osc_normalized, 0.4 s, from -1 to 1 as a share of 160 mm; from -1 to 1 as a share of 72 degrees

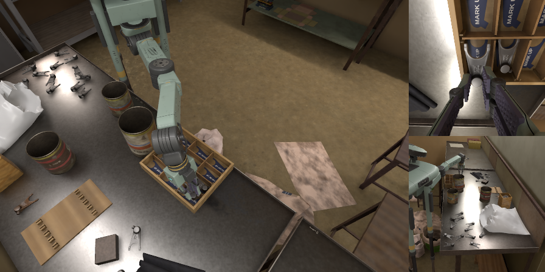R 993 -23 80, 28 12 -95, -45 89 -2, 19. Base. Camera 1289 -87 840, -53 20 -82, 37 93 -1

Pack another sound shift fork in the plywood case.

[-0.001, -0.002, -0.177, -0.001, 0.015, 0.004, 0.75, 0.000, 0.000, 0.000]
